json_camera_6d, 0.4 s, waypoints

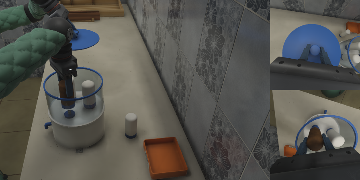R -238 -4 889, -4 81 58, -60 -49 64, 47. L -262 -246 1118, 56 66 50, 3 59 -81, 33. Base. Camera 769, 3 -81 -58
{"right": {"position": [-0.238, -0.004, 0.889], "rotation": [-0.801, 0.323, -0.504, -0.597, -0.489, 0.636], "gripper": 0.047}, "left": {"position": [-0.262, -0.246, 1.118], "rotation": [0.829, -0.466, -0.309, 0.030, 0.589, -0.808], "gripper": 0.033}, "base": [0.000, 0.000, 0.000]}

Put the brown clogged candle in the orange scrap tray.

{"right": {"position": [-0.225, -0.073, 0.838], "rotation": [-0.859, 0.274, -0.433, -0.511, -0.514, 0.688], "gripper": 0.037}, "left": {"position": [-0.263, -0.248, 1.118], "rotation": [0.828, -0.468, -0.309, 0.030, 0.587, -0.809], "gripper": 0.000}, "base": [0.000, 0.000, 0.000]}
